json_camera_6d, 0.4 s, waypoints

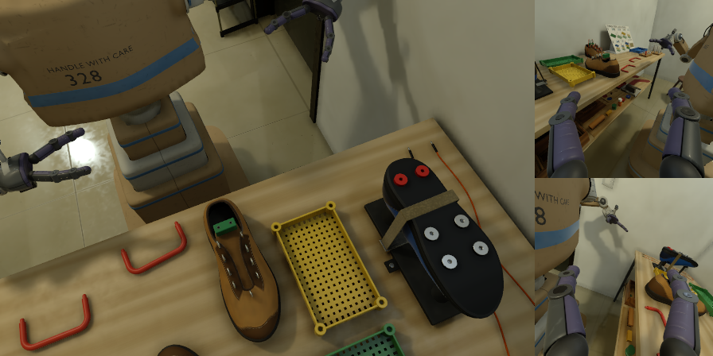R -369 -53 760, 90 -37 23, 42 56 -71, 126, tips 0 -74 146, 0 74 147. L 68 -307 872, -53 82 -23, -85 -49 20, 126, tips 0 75 146, 0 -74 147. Base. Camera 794, -5 -48 -88
{"right": {"position": [-0.369, -0.053, 0.760], "rotation": [-0.135, -0.738, -0.661, 0.418, 0.562, -0.714], "gripper": 0.126, "thumb": [0.000, -0.074, 0.146], "index": [0.000, 0.074, 0.147]}, "left": {"position": [0.068, -0.307, 0.872], "rotation": [-0.054, -0.301, -0.952, -0.846, -0.492, 0.204], "gripper": 0.126, "thumb": [0.000, 0.075, 0.146], "index": [0.000, -0.074, 0.147]}, "base": [0.000, 0.000, 0.000]}

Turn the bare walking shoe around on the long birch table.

{"right": {"position": [-0.365, -0.049, 0.745], "rotation": [-0.333, -0.842, -0.425, 0.377, 0.295, -0.878], "gripper": 0.126, "thumb": [0.000, -0.074, 0.146], "index": [0.000, 0.074, 0.147]}, "left": {"position": [0.043, -0.283, 0.853], "rotation": [-0.433, -0.369, -0.822, -0.691, -0.450, 0.566], "gripper": 0.126, "thumb": [0.000, 0.075, 0.146], "index": [0.000, -0.074, 0.147]}, "base": [0.000, 0.000, 0.000]}
